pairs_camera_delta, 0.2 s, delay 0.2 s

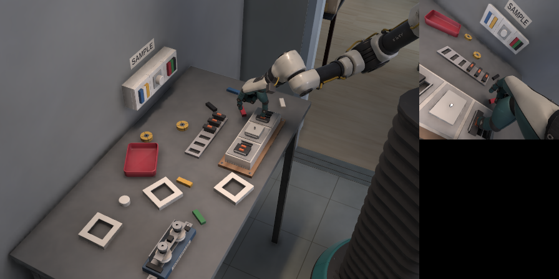R 141 -97 1524, 2 74 67, -89 -30 35, 42, tips 16 9 125, 15 89 126, 6 44 74, -10 40 66, -21 39 59. Base. Camera 1042, 0 -73 -68

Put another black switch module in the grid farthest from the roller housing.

position x=-51 y=-8 z=-8 rotation rx=+0.9 ry=-0.6 rz=+0.7 grip=+15 thumb thumb_x=-1 thumb_y=-12 thumb_z=+0 index index_x=+0 index_y=+5 index_z=+0 middle middle_x=+0 middle_y=+0 middle_z=+0 ring ring_x=+0 ring_y=+0 ring_z=+0 little little_x=+0 little_y=+0 little_z=+0 | base forward=+0 left=+0 turn_left=+0.0
